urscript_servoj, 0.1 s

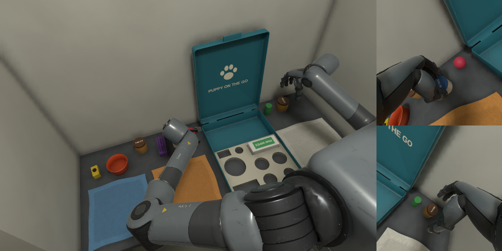R joints 4 26 -5 112 14 -78 23, 556 -324 178, 0 1 -100, 99 -14 -1, 80, tips 17 -2 124, 28 94 125, 6 95 125, -17 95 121. L joints 33 52 -57 94 28 -47 52, 626 213 95, 1 1 -100, -99 14 -1, 35, tips 17 -20 123, 26 -72 125, 6 -71 125, -14 -42 56. Torso joints 753. Base. Camera 6 382 930, 61 -23 -76, -44 -89 -9
servoj([0.0752, 0.4490, -0.0881, 1.9573, 0.2425, -1.3575, 0.4029]) # right
rq_move(43) # right
set_thumb([0.017, -0.002, 0.124]) # right
set_index([0.028, 0.094, 0.125]) # right
set_middle([0.006, 0.095, 0.125]) # right
set_ring([-0.017, 0.095, 0.121]) # right
servoj([0.5778, 0.9070, -1.0019, 1.6324, 0.4898, -0.8144, 0.9042]) # left
rq_move(163) # left
set_thumb([0.017, -0.020, 0.123]) # left
set_index([0.026, -0.072, 0.125]) # left
set_middle([0.006, -0.071, 0.125]) # left
set_ring([-0.014, -0.042, 0.056]) # left
set_torso([0.753])
set_base([0.000, 0.000, 0.0000])

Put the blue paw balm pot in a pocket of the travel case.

set_index([0.028, 0.095, 0.125]) # right
servoj([0.5793, 0.9528, -0.9781, 1.7465, 0.5094, -0.8891, 0.9164]) # left
rq_move(201) # left
set_thumb([0.018, -0.029, 0.122]) # left
set_index([0.026, -0.068, 0.124]) # left
set_middle([0.006, -0.066, 0.123]) # left
set_ring([-0.014, -0.043, 0.056]) # left
